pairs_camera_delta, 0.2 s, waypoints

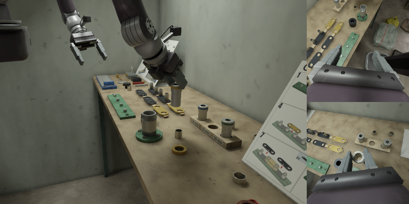R 73 -61 693, 49 49 72, 73 22 -65, 36. L -250 -180 930, 49 85 -21, -77 30 -57, 94. Base. Camera 347, 0 -95 -32

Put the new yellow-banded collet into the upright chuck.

R: position x=-49 y=+1 z=-6 rotation rx=+0.3 ry=-2.4 rz=-0.8 grip=-10 | L: position x=+0 y=+0 z=+0 rotation rx=+0.0 ry=+0.0 rz=-0.1 | base forward=+0 left=+0 turn_left=+0.0
